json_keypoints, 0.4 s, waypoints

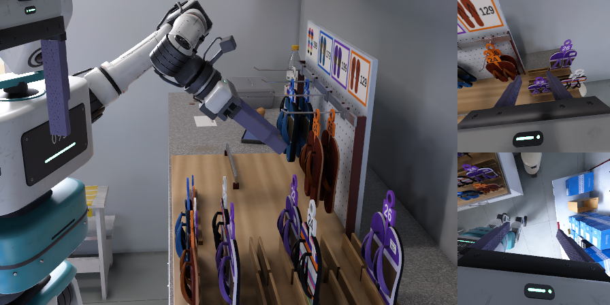R 311 -312 1345, 0 0 -100, 0 -100 0, 128. L 509 184 1203, 72 28 -64, 36 -93 0, 68. Base. Camera 702 -836 1572, -25 90 -36, 96 28 1
{"right": {"points": [311.3, -311.4, 1464.6, 311.4, -237.6, 1344.5, 311.4, -385.6, 1344.7]}, "left": {"points": [423.2, 150.2, 1279.3, 525.0, 142.8, 1202.5, 493.3, 224.4, 1202.5]}, "base": [0.0, 0.0, 0.000]}

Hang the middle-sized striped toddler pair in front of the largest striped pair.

{"right": {"points": [311.3, -311.6, 1464.6, 311.3, -237.6, 1344.6, 311.3, -385.6, 1344.6]}, "left": {"points": [491.3, 9.4, 1233.0, 586.5, 0.5, 1148.4, 554.4, 81.9, 1148.9]}}
